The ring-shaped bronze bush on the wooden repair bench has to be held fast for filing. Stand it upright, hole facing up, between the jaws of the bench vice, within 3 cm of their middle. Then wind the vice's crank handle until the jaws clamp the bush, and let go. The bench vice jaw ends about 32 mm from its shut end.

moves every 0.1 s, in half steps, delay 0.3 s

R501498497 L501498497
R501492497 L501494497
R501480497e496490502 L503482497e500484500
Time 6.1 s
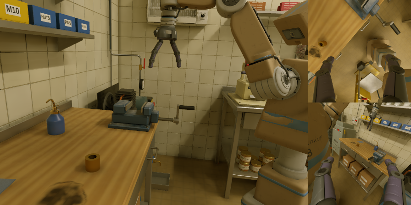C515 R634531522416514447445475580126t500426646i500574647e747540558 L514516465500600500580500561126t500575646i500426647e562461431

R501464497e496476500 L503464497e503466503
R503452497e494464501 L501450497e504454500
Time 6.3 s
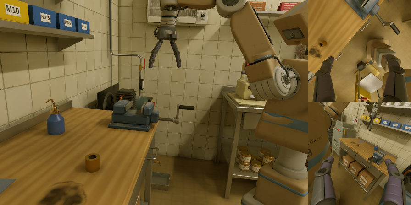C515 R634531522416514447445476580126t500426646i500574647e747540558 L513515465500600500579500561126t500575646i500426647e562461431

R503444497e493460503 L501444497e510450498
R501446497e493460503 L501446497e511452500
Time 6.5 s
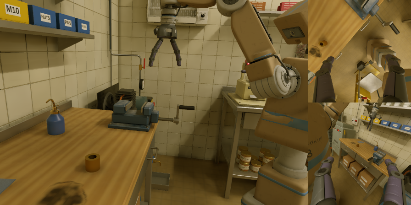C515 R634529522416514447445475580126t500426646i500574647e746539558 L514513465500600500580500561126t500575646i500426647e562459430

R500448500e494458502 L501450497e504454500
R502454499e496460502 L501454497e499458503
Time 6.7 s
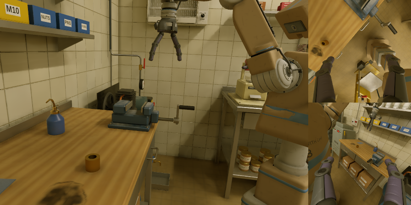C515 R634523522416514447445475580126t500426646i500574647e746535558 L514507465500600500580500561126t500575646i500426647e562454430

R501454497e496460500 L501454497e494460502
R500456496e496460500 L501454497e492460501
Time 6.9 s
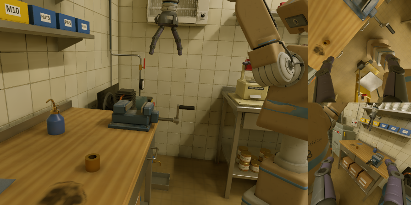C515 R634517522416514447445475580126t500426646i500574647e745531558 L514502465499600500580500561126t500575646i500426647e564448429

R501464497e499464498 L501462497e487464506
R501478497e499476498 L499478498e489476509
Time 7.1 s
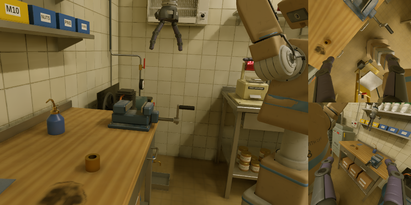C515 R634512522416514447445475580126t500426646i500574647e745526558 L514497465499600500580500561126t500575646i500426647e564443429

R501490497e497494499 Le493492505
hold
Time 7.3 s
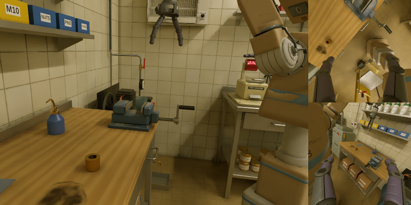C515 R634508522416514447445475580126t500426646i500574647e745521558 L514492465500600500580500561126t500575646i500426647e564438430

L503498497
hold
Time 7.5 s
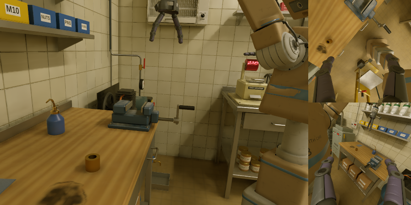C515 R634506522416514447445475580126t500426646i500574647e745518558 L513491465500600500579500561126t500575646i500426647e563435430

hold
L491518484496510502500t500489500i500511500
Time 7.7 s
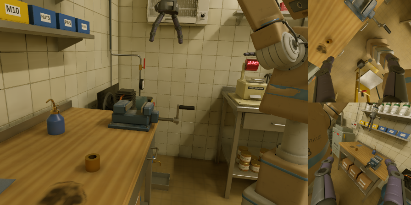C515 R634507522416514447445476580126t500426646i500574647e745519558 L513491465500600500579500561126t500575646i500426647e563435431

L477540471494520502500t500488500i500512500
L464558463492530501500t500489500i500511500e495520550
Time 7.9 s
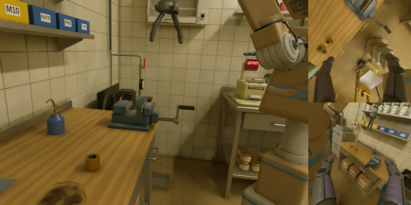C515 R634506522416514447445475580126t500426646i500574647e745519558 L513491465500600500579500561126t500575646i500426647e563435430

L457570455488538503500t500493500i500510500e496528561
L455574452486544504500t500494500i500511500e494536568
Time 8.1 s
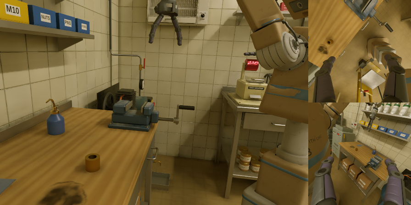C515 R634506522416514447445475580126t500426646i500574647e745519558 L512494463499600498583502556119t500568647i500432647e563436432

L455574452485546505500t500495500i500511500e487544566
L454578450483548505500t500494500i500511500
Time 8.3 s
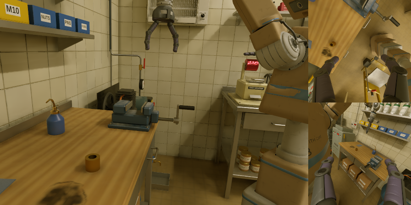C515 R634506522416514447445475580126t500426646i500574647e745519558 L507501459499600495589504546106t500562646i500439647e562438437

L454578450483550505500t500493500i500510500
L455576452485552505500t500493500i500504500
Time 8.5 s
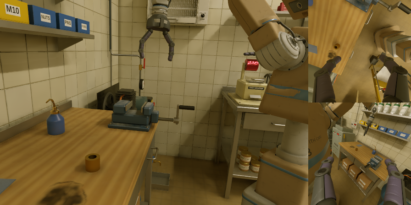C515 R634506522416514447445475580126t500426646i500574647e745519558 L502509454496599490595506530095t500558647i500446647e562441444

L455576452485552505500t500492500i500503500
L454578450483552505500t500501500
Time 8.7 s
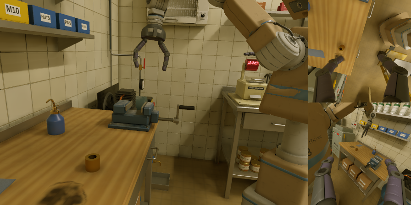C515 R634506522416514447445475580126t500426646i500574647e745519558 L497518448492599485599509512086t500554647i500452647e560447451

L454578450483552505500t500498500i500512499
L455576452483552505500i500501500
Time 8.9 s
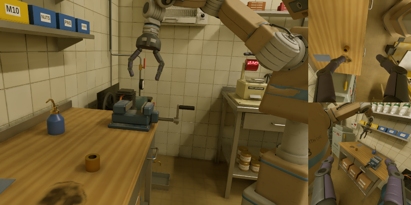C515 R634506522416514447445475580126t500426646i500574647e745519558 L492527444488598481599511492078t500550647i500455647e557454457

L454578450483552505500t500496500
L454578450485552505500t500500499i500497500
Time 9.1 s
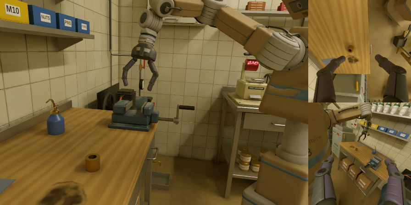C515 R634506522416514447445475580126t500426646i500574647e745519558 L486535438483596478596511473076t500549647i500456647e554462462

L456578449485548505500t500497500i500498500e465596500
Re496502502 L454580450485546505500t500498500e461638491
